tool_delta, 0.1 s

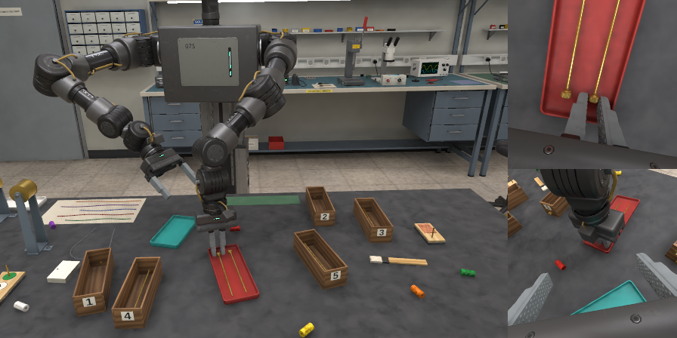R -221 466 1024, 65 63 -43, -55 0 -84, 110. L -111 617 921, 3 99 -12, -96 0 -28, 14. Base. Camera 635, -1 37 93, 100 2 0

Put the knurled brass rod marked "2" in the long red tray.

R500500500500500500500 L500500500500499500511 B500500500
